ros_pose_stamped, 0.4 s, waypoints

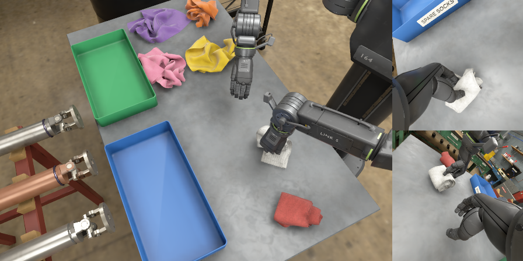R 358 -300 922, 0 0 -100, 79 62 0, 40, tips 13 13 104, 17 66 105, 4 66 106, -10 66 102, -23 68 92. L 420 -124 891, -56 0 -83, -83 2 56, 8, tips 13 -31 104, 17 -51 106, 3 -52 105, -10 -47 102, -23 -48 92. Base. Camera 853 2 1679, -32 -36 -88, -70 71 -3
right_pose: {position: {x: 0.3577, y: -0.2999, z: 0.9223}, orientation: {x: -0.438, y: -0.899, z: -0.001, w: 0.001}}
right_gripper: {position: 0.0400}
right_thumb: {thumb_x: 0.0128, thumb_y: 0.0131, thumb_z: 0.1045}
right_index: {index_x: 0.0174, index_y: 0.0657, index_z: 0.1052}
right_middle: {middle_x: 0.0037, middle_y: 0.0657, middle_z: 0.1056}
right_ring: {ring_x: -0.0102, ring_y: 0.0662, ring_z: 0.1020}
right_little: {little_x: -0.0235, little_y: 0.0676, little_z: 0.0918}
left_pose: {position: {x: 0.4205, y: -0.1238, z: 0.8910}, orientation: {x: 0.670, y: -0.683, z: -0.204, w: 0.208}}
left_gripper: {position: 0.0078}
left_thumb: {thumb_x: 0.0128, thumb_y: -0.0313, thumb_z: 0.1044}
left_index: {index_x: 0.0175, index_y: -0.0513, index_z: 0.1058}
left_middle: {middle_x: 0.0035, middle_y: -0.0523, middle_z: 0.1047}
left_ring: {ring_x: -0.0104, ring_y: -0.0472, ring_z: 0.1017}
left_little: {little_x: -0.0232, little_y: -0.0479, little_z: 0.0918}
base: {forward: 0.0000, left: 0.0000, turn_left: 0.000}

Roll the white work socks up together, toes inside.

right_pose: {position: {x: 0.3582, y: -0.2995, z: 0.9223}, orientation: {x: -0.438, y: -0.899, z: -0.001, w: 0.001}}
left_pose: {position: {x: 0.4560, y: -0.1028, z: 0.8810}, orientation: {x: 0.699, y: -0.594, z: -0.255, w: 0.307}}
left_gripper: {position: 0.0000}
left_thumb: {thumb_x: 0.0141, thumb_y: -0.0437, thumb_z: 0.0997}
left_index: {index_x: 0.0171, index_y: -0.0426, index_z: 0.1031}
left_middle: {middle_x: 0.0035, middle_y: -0.0509, middle_z: 0.1043}
left_ring: {ring_x: -0.0105, ring_y: -0.0465, ring_z: 0.1020}
left_little: {little_x: -0.0231, little_y: -0.0479, little_z: 0.0918}
